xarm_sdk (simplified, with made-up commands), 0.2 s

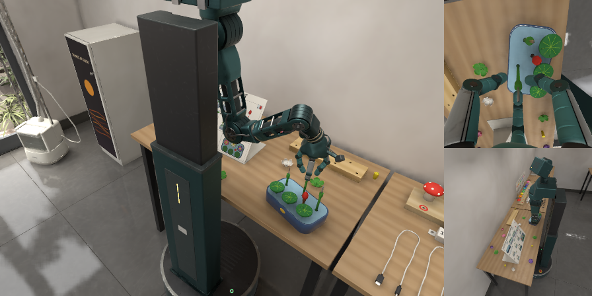R 120 -357 165, -1 -1 -100, -72 69 0, 34, tips 0 -31 154, 20 12 152, -19 11 152. Base. Camera -672 -555 845, 64 47 -61, 60 -80 1
arm.set_servo_cartesian([120.3, -356.8, 165.3, -179.8, -0.7, -133.8])
arm.set_gripper_position(195)
arm.move_thumb(0.0, -31.2, 154.4)
arm.move_index(20.1, 11.6, 151.5)
arm.move_middle(-18.6, 10.7, 152.0)
base.move(0.0, 0.0, 0.0)

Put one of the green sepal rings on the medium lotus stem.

arm.set_servo_cartesian([120.3, -356.9, 166.3, -179.8, -0.7, -133.8])
arm.set_gripper_position(239)
arm.move_thumb(0.0, -36.7, 154.4)
arm.move_index(24.1, 13.6, 152.0)
arm.move_middle(-20.6, 11.2, 152.0)
